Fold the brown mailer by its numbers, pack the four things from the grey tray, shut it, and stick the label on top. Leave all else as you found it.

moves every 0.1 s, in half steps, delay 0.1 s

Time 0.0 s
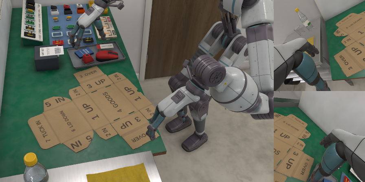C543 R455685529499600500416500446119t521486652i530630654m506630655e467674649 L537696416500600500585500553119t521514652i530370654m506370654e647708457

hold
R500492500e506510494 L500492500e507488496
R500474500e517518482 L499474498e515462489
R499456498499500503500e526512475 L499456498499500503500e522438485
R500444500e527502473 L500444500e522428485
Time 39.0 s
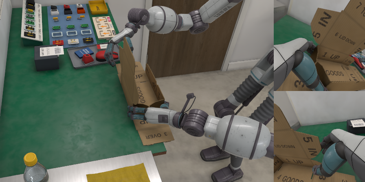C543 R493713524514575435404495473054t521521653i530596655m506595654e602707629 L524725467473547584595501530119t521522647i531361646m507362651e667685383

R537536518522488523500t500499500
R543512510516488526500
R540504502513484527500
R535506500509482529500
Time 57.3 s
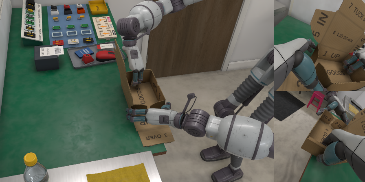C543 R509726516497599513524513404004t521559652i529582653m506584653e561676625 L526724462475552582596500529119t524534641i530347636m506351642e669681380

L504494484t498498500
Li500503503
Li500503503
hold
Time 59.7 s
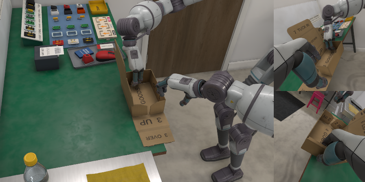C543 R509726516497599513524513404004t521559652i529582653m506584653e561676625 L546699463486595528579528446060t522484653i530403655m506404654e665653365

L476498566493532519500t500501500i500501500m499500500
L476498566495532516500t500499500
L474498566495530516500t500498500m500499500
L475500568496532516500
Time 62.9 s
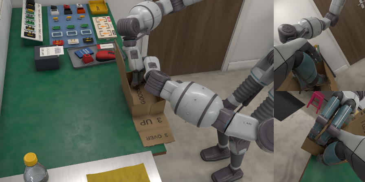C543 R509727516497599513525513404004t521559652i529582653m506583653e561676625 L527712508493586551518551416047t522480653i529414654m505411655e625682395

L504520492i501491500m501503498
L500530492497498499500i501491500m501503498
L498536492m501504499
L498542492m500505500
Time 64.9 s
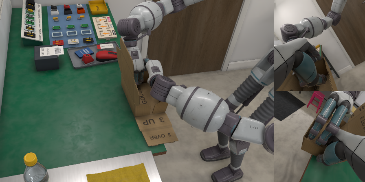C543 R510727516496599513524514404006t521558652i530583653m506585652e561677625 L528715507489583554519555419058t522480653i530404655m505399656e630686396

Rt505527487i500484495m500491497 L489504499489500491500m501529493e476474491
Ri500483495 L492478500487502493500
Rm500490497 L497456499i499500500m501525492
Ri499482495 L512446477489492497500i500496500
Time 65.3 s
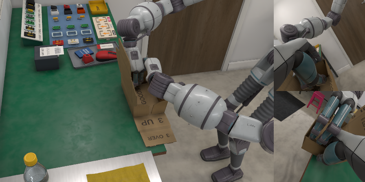C543 R509728515497599513525513404004t522560652i530584653m505584652e561677625 L527710507491586550519551416043t522480653i529410654m506424650e625681394

L529454451484478501500i501495500m500492502
Rm501491497 L540464433483468505500m499481505
L541466431483466507500m499479505e573434423
L540470425487468504500m500487503e577436430
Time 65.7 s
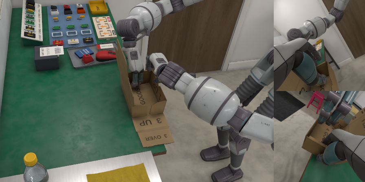C543 R509727515497599513525513404004t522560652i530583653m506584652e561677625 L533702496482590539533543416050t522480653i530405654m506414653e637669379

L541476416492470502500e588442439
L542488405497472499500
L540498400501476497500m500499500
L537504396505478496500
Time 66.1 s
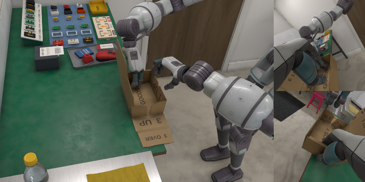C543 R509727516497599513524513404004t522560652i530583653m506584652e561677625 L542697474473592529552539424055t522480653i530405654m506405655e657656367

L537504396505478496500
L537504396505480496500
L538510398506482498500
L533528404506488500500
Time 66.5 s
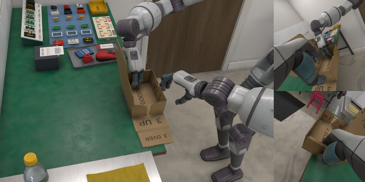C543 R509727516497599513524513404004t522560652i530583653m506584652e561677625 L549697454471591528563541434055t522480653i530405654m506404655e678642360

L525548411507494502500
L519560421508498504500
L517562428508502506500e537508505
L517562434506504506500
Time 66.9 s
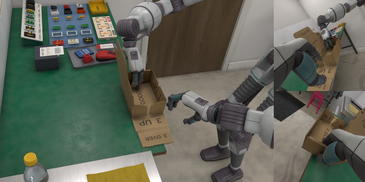C543 R509728516497599513524513404004t522560652i530583653m506584652e561677625 L555707435467589532564546439055t522480653i530405654m506404655e689640360

L518562430507502508500
L519566427507502508500
L513546448504502505500
L504520480
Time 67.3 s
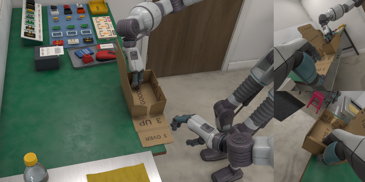C543 R509728516497599513524513404004t522560652i530583653m506584652e561677625 L558720420463585538560553440055t522480653i530405654m506404655e695648364

hold
hold
hold
hold
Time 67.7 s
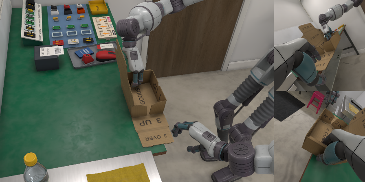C543 R509728516497599513524513404004t522560652i530583653m506584652e561677625 L559721419462585538560553440055t522480653i530405654m506404655e695648364

hold
L501502502
hold
hold
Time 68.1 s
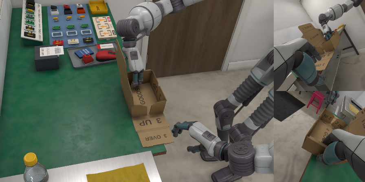C543 R509728516497599513524513404004t522560652i530583653m506584652e561677625 L559721420463585537560553440055t522480653i530405654m506404655e695648364

L498500501
hold
L497510497505504503500
L496536487514510512500e505586536
L493558477522514518500e503640564
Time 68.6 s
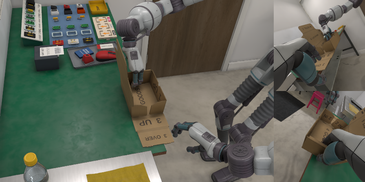C543 R509728516497599513524513404004t522560652i530583653m506584652e561677625 L558725418460580545554560441055t522480653i530405654m506404655e695656367

L493572471525516520500e486648578
L490578476523516520500e467640583
L487592493517514516500e452634594
L486606517511512509500e446612588
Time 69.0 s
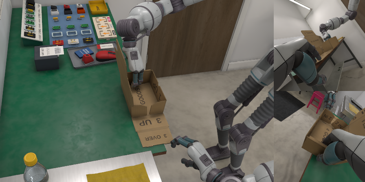C543 R509728516497599513524513404004t522560652i530583653m506584652e561677625 L556742415456566561538575447055t522480653i530405654m506404655e689686385

L481596541505506503500
L481566554502502499500
L484508549
L490456535
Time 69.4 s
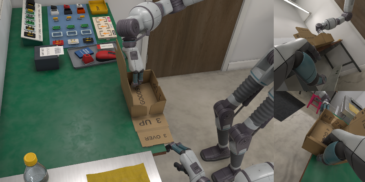C543 R509728516497599513524513404004t522559652i530583653m506584652e561677625 L553752425456564564536577448055t522480653i530405654m506404655e683698395

L495424516497502499500e519466467
L496412508495504497500e514454456
L491408511492508496500e504450453
L488410521492510494500e492452454
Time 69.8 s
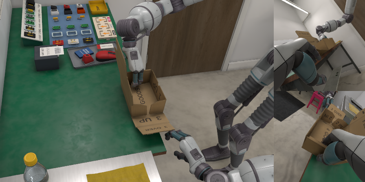C543 R509728516497599513524513404004t522559652i530583653m506584652e561677625 L551734428460567562536574443055t522480653i530405654m506405655e686689387

L482412531489512493500m500499500e480452456
L477418541485512492500e469452459
L469424549482514491500e453454464
L462432554482514489500e437460471
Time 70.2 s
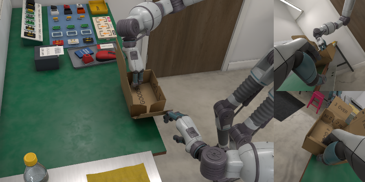C543 R509728516497599513524513404004t522559652i530583653m506584652e561677625 L546715438471578556535563431055t522480653i530405654m506404655e679679378

L453442558480514489500e421470481
L449454564478516490500e407480491
L443460568478516490500e396486501
L439466567476516491500e390486511
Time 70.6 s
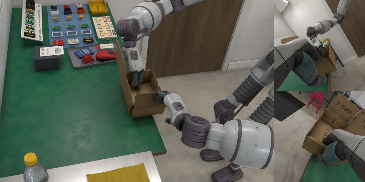C543 R509728516497599513524513404004t522559652i530583653m506584652e561677625 L536706451484588545530548418055t522480653i530405654m506404654e659673376

L444480563474512491500e396484515
L451496559472508492500
L462520554474504491500
L472530544479502494500i500496501
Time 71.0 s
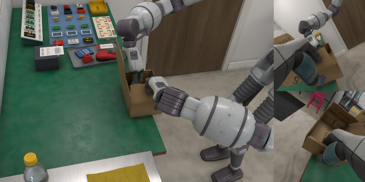C543 R509728516497599513524513404004t522559652i530583653m506583652e561676625 L527707463492596528527529408054t522480653i530407654m506404654e639671380

L484524524489500497500i500495501
L495508506i500496501
hold
Li500498500m500501500
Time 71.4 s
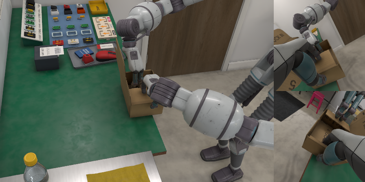C543 R509728516497599513524513404004t522559652i530583653m506583652e561677625 L526708464493597525528526407056t522480653i530403655m506404654e635671381

hold
L492512507496502499500i500499500
L483526514489506497500
L479538513484508495500i500501500m500499500
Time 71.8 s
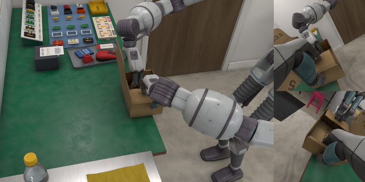C543 R509728516497599513524513404004t522559652i530583653m506583652e561677625 L525711466494597522526523406056t522480653i530402655m506405654e632672383

L482542503482506495500i500502500
L489544497484504495500
L494546494484502495500
L497540484491502499500
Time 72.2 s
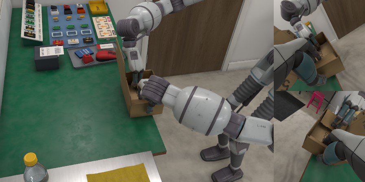C543 R509728516497599513524513404004t522559652i530583653m506583652e561677625 L522721465498600509523509403056t522480653i530404655m506403654e626672386

L501532468503500501500
L503520468507500502500m499500501
L501510483m499501501
Li500502499
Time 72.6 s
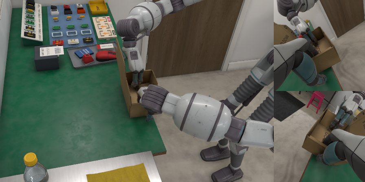C543 R509728516497599513524513404004t522559652i530583653m506583652e561677625 L522725460497599512522513403057t522480653i530403655m505403655e629673386

L498500501m500502500
Rm500491496
Lt500496500i500500501
Lt500495500
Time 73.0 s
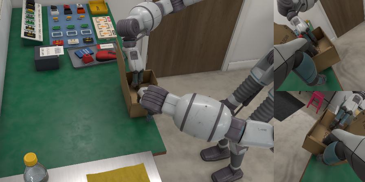C543 R509728516497599513524513404004t522559652i530583653m506583652e561677625 L522725460497599512522512403056t522480653i530404654m505403655e629673386

hold
Lt500496500
Lt500497500i500500499
Lt500497500
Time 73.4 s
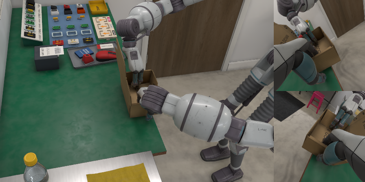C543 R509728516497599513524513404004t522559652i530583653m506583652e561677625 L522725460497599512522512403050t522474653i530403655m505403655e629673386

Lt499497500
Lt499497500
Lt500497500
Lt500497500
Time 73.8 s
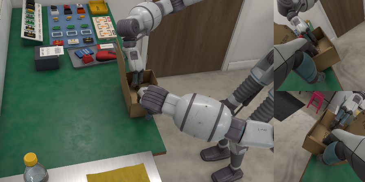C543 R509728516497599513524513404004t522559652i530583653m506583652e561677625 L522725460497599512522512403046t521470653i530403654m505403655e629673386

Lt500497500
Lt500497500
Lt500497500
hold
Lt500497500
hold
Lt500498500
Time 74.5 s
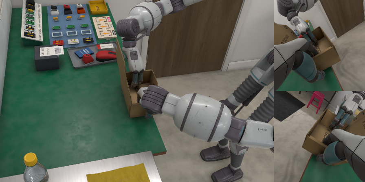C543 R509728516497599513524513404004t522559652i530583653m505583652e561677625 L522725460497599512522512403040t522464653i530403654m505403655e629673386

Lt500498500
hold
Lt500498500
hold
Lt499498500
Lt499498500
hold
Lt500498500
Lt500498500
Lt500498500
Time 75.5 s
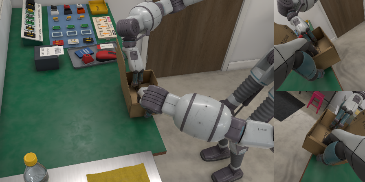C543 R509728516497599513524513404004t522559652i530583653m506583652e561677625 L522725460497599512522512403035t521459653i530403654m505403655e629673386

Lt500498500
Lt500498500
Rt503525488 Lt500498500
Lt500498500
Lt500498500
Lt500498500
Lt500498500
Lt500498500
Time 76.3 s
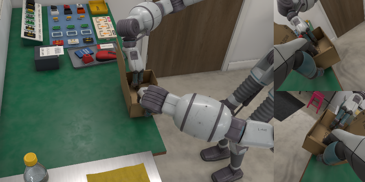C543 R509728516497599513524513404004t522559652i530583653m505583652e561677625 L522725460497599512522512403031t522455653i530403654m505403655e629673386

Lt500498500
Lt500498500
Lt499498500
Lt499498500
Lt500498500
Lt500501499
Lt501489495i500509499m501507498
Lt503477490i499517498m501511497
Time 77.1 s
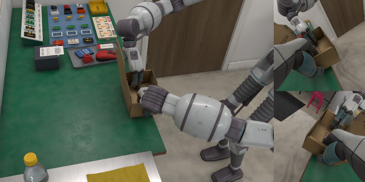C543 R509728516497599513524513404004t522559652i530583653m505583652e561677625 L522725460497599512522512403027t522451652i530404654m505404655e629673386

Lt504470486i499522496m501513496
Li500517497
Lt504473488m500509498
Lt504473488
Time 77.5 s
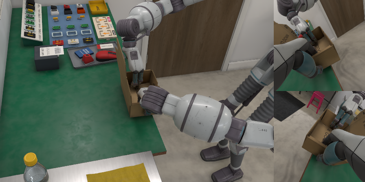C543 R509728516497599513524513404004t522559652i530583653m505583652e561676625 L522725460497599512522512403014t522446651i530413654m506412653e629673386

Lt503473488i499515497
Lt503473487i499515496m500507498
hold
Lt504473487m500506498
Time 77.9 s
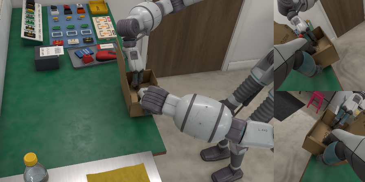C543 R509728516497599513524513404004t522558652i530582653m506582652e561676625 L522725459497599512522512403006t522443650i529418652m506416652e629673386

Lm500505499
hold
Rt503527487i500485496 Li500511497m500505499
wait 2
L498502507496500499500t503479490i500509498m500503499e492492496
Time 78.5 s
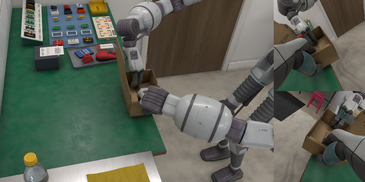C543 R509728516497599513524514404004t522558652i530582653m506582651e561676625 L522725459497599512522512403004t522442650i529418652m506417652e629673386

L498502507491500499500t502484493i500505499m500501499
L498502507491500497500t502488496i500502500m500501500
L498502507491500497500t501490497i500501500m500499500
L498504507489500497500t501492497i501500500
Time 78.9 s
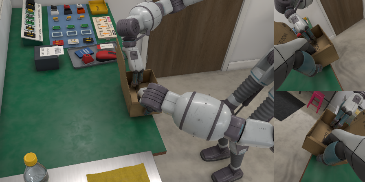C543 R509728516497599513524514404004t522558652i530582653m506582651e561677625 L522725459499600506523506403005t522443651i529418653m506416652e627671385

L498504507489500499500t501493497i500499500
Lt501494498
Lt501495498i500499500
hold
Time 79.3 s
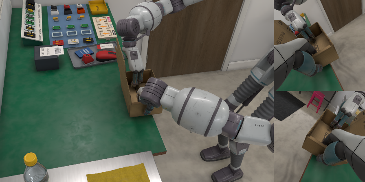C543 R509728516497599513524514404004t522558652i530582653m506582651e561677625 L522725459499600500523500403006t522443651i530416653m506416652e625670385

Li500501500
Li500501500
R491508492t502525488m501493498 L490504501499500498500t501489496i500505499m500502500
R468506485500498500500t502524489i500486497m501494498 L469504493t502480492i500510498m500505499
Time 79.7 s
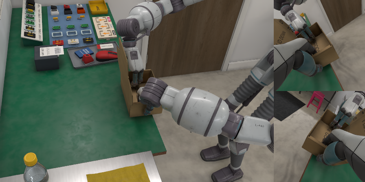C543 R508728516497599513524514404004t522558652i530582653m506582652e561677625 L522725459500600500523500403006t522443651i530417653m506416652e625670386

R449506478500496500500 L450504486500498500500t502480491i500510497
R442504474e469486455 L444504482t502480491i500510497m500506498
R442504474503496501500t501524489i499488496 L444502482500498500500t502480491i499511497
R442502476t501523489m500495498 L445502484500498500500m500507498
